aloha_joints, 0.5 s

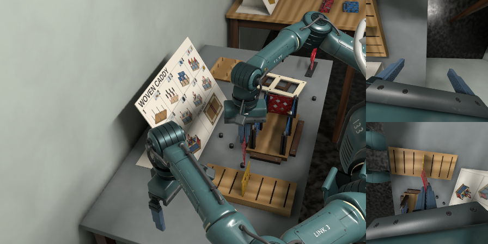R joints 113 1 -96 84 -67 87 -40, 403 78 180, 1 0 -100, 86 52 1, 2. L joints 130 70 -113 98 105 -103 27, 418 398 215, 0 0 -100, 0 100 0, 110. Torso joints 279. Base. Camera 31 855 954, 46 -62 -63, -83 -55 -8
[2.270, 1.219, -1.966, 1.707, 1.837, -1.804, 0.472, 1.00, 1.970, 0.020, -1.672, 1.463, -1.170, 1.527, -0.702, 0.02, 0.279, 0.000, 0.000, 0.000]

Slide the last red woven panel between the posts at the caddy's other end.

[2.270, 1.219, -1.966, 1.707, 1.837, -1.804, 0.472, 1.00, 1.957, 0.181, -1.607, 1.632, -1.187, 1.581, -1.067, 0.00, 0.279, 0.000, 0.000, 0.000]
